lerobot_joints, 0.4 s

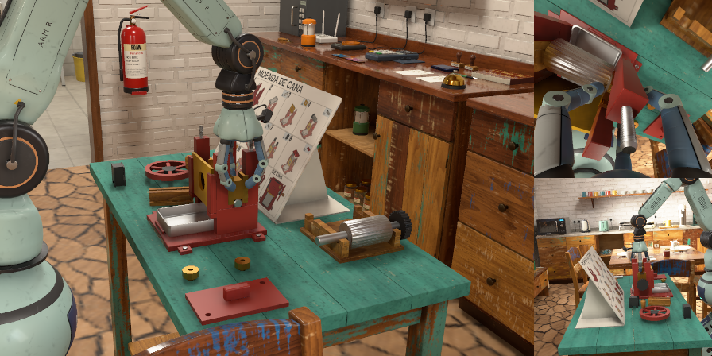R joints -11 8 117 -4 45 104, 383 73 124, 1 -1 -100, -1 -100 1, 38, tips 0 -39 146, 18 10 146, -18 11 147. Torso joints 206. Base. Camera -23 -994 540, 38 86 -34, 92 -39 2
{"j1.pos": -11.2, "j2.pos": 8.1, "j3.pos": 116.8, "j4.pos": -4.0, "j5.pos": 44.6, "j6.pos": 104.2, "grip.pos": 27, "thumb_x.pos": 0.0, "thumb_y.pos": -39.1, "thumb_z.pos": 146.2, "index_x.pos": 17.8, "index_y.pos": 10.0, "index_z.pos": 146.3, "middle_x.pos": -18.2, "middle_y.pos": 10.8, "middle_z.pos": 146.5, "t1.pos": 206.0, "forward.pos": 0.0, "left.pos": 0.0, "turn_left.pos": 0.0}

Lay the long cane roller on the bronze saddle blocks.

{"j1.pos": -11.5, "j2.pos": 1.8, "j3.pos": 110.4, "j4.pos": -3.4, "j5.pos": 57.4, "j6.pos": 103.5, "grip.pos": 27, "thumb_x.pos": 0.0, "thumb_y.pos": -39.1, "thumb_z.pos": 146.0, "index_x.pos": 18.0, "index_y.pos": 10.3, "index_z.pos": 146.4, "middle_x.pos": -18.2, "middle_y.pos": 11.0, "middle_z.pos": 146.4, "t1.pos": 206.0, "forward.pos": -0.1, "left.pos": 0.0, "turn_left.pos": 0.0}
